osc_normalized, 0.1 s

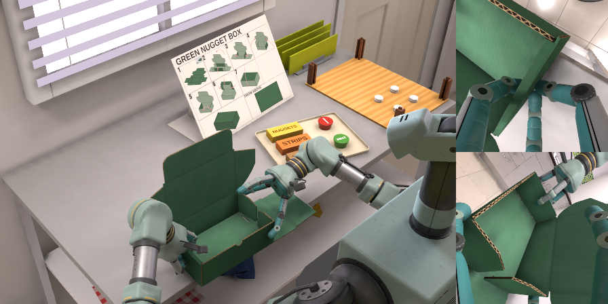R 516 -64 92, 8 95 -30, 87 8 48, 142, tips 0 -88 143, 69 40 147, -86 53 134. L 534 144 46, 11 -40 -91, -80 51 -32, 9, tips 0 13 143, 14 -9 144, -8 1 140. Base. Camera -269 710 1164, 58 -52 -63, -66 -75 0

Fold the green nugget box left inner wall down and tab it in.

[0.000, 0.000, 0.000, 0.000, 0.000, 0.000, -1.00, 0.000, 0.000, 0.000, 0.000, 0.000, 0.000, 0.000, 0.000, 0.000, -0.002, -0.004, -0.001, 0.106, -0.009, 0.017, 1.00, 0.000, 0.000, 0.000, 0.000, 0.000, 0.000, 0.000, 0.000, 0.000, 0.000, 0.000, 0.000]
